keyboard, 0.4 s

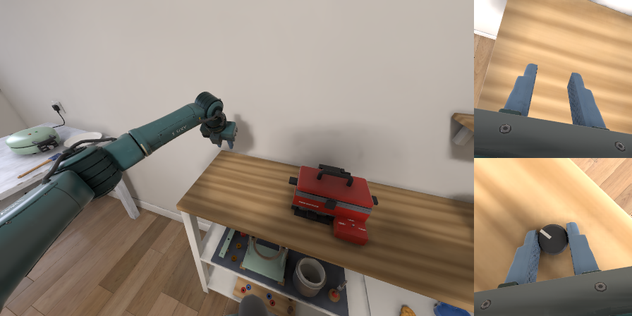R 706 506 157, 27 89 -36, -82 1 -58, 31. L -44 347 572, 15 87 48, 96 -2 -28, 36. Base. Head 4 36. Camera 523, 0 58 81, 100 0 0

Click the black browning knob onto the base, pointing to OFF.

R> a26 r38 w11 k1 q9 j5 x31
